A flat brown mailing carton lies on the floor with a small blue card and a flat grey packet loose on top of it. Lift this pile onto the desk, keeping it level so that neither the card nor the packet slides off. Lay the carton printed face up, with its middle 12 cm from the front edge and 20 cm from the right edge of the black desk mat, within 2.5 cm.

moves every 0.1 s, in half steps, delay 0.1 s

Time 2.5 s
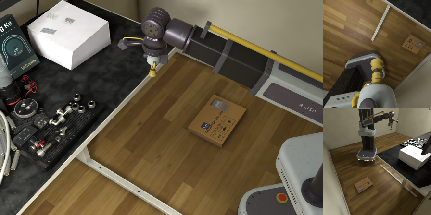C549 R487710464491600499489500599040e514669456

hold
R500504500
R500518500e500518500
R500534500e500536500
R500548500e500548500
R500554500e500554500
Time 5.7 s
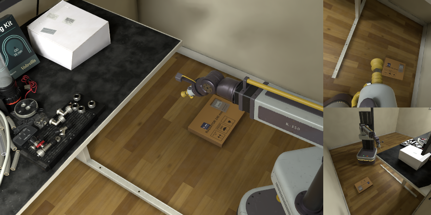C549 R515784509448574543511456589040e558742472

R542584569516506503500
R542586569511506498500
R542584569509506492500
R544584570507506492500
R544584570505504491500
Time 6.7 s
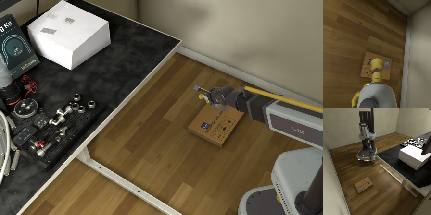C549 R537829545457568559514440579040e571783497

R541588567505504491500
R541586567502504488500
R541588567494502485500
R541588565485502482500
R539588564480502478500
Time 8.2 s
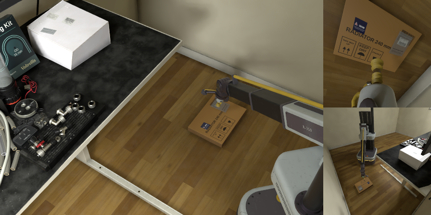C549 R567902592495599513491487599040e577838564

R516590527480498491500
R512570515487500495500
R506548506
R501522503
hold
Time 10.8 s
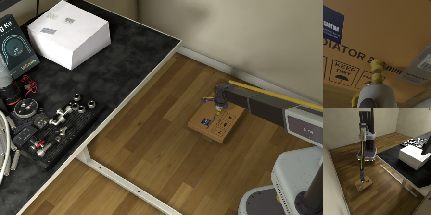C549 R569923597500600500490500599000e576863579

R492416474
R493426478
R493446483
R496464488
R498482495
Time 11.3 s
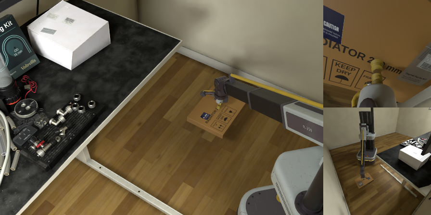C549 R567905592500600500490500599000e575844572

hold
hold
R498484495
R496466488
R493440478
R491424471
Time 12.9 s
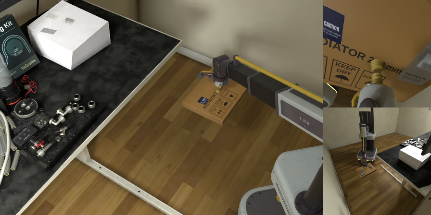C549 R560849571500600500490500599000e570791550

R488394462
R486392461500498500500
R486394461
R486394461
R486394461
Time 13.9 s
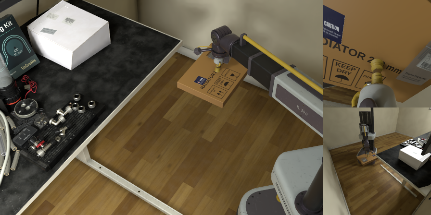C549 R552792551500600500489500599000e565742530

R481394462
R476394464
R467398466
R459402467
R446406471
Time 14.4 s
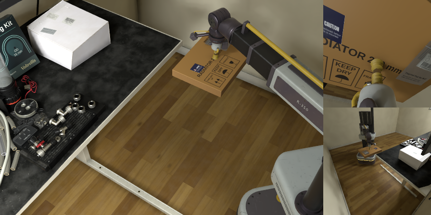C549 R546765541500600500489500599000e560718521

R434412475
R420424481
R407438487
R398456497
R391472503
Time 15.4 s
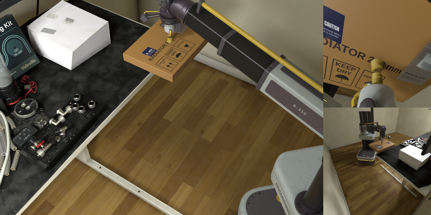C549 R499739538500600500489500599000e517696521

R389510515
R393518516
R402526515
R423538514
R450546510
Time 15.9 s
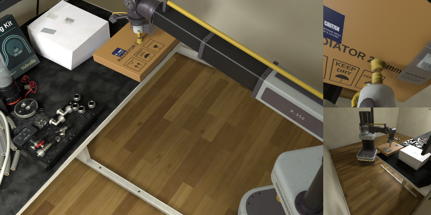C549 R470743542500600500489500599000e489699526

R472550507
R487548508
R494540504
R499524502
R500512500
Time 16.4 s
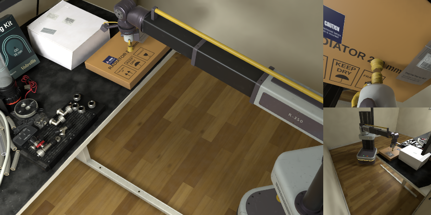C549 R462756544500600500489500599000e482710529

hold
hold
R500506500500500500530
hold
hold
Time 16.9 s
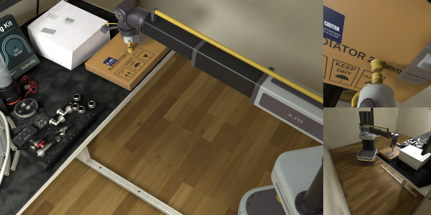C549 R462756544500600500489500599000e482710529

hold
hold
hold
R502494501
R502480501
R502462501503500503500
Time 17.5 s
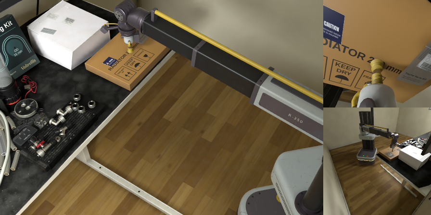C549 R462756544500600500489500599040e482710529

R500450500509500511500
R501444498516500520500
R503448497521500526500
R506454496522500529500
R508456496523500531500
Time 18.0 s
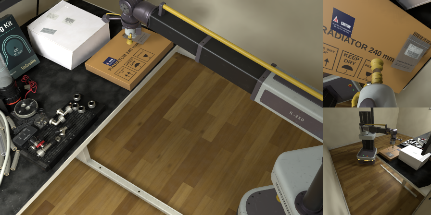C549 R463743543485598512490486599040e488701524

R509456492523500531500
R511456491524500529500
R514458490524500529500
R517460489523500531500
R520462486523500531500
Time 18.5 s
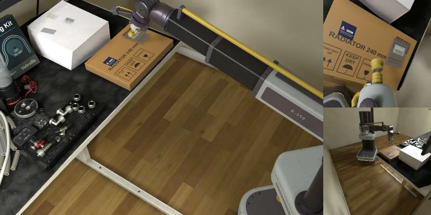C549 R466732541460586532497464593040e503696512

R520462484524500529500
R523464482524500529500
R524466481524500529500
R525468481519500525500
R523472482512500519500
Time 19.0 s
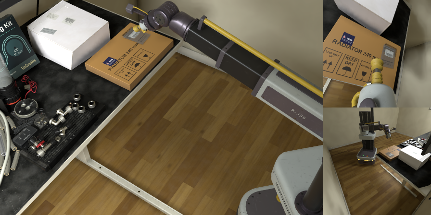C549 R471723537440564548509446584040e518697500

R517480489507500511500
R508492494
R501500498502500501500
hold
R500500500
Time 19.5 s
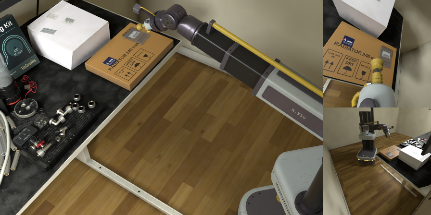C549 R474720535435557550512443581040e525697495

hold
hold
hold
hold
hold
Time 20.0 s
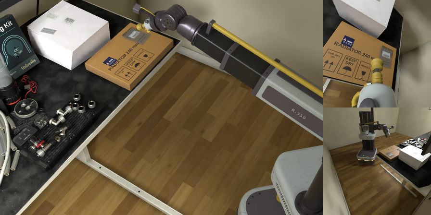C549 R474720535435557550512443581040e525697495

hold
hold
hold
hold
hold
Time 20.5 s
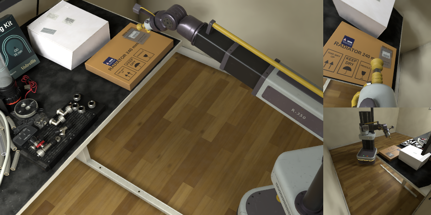C549 R474720535435557550512443581040e525697495

done
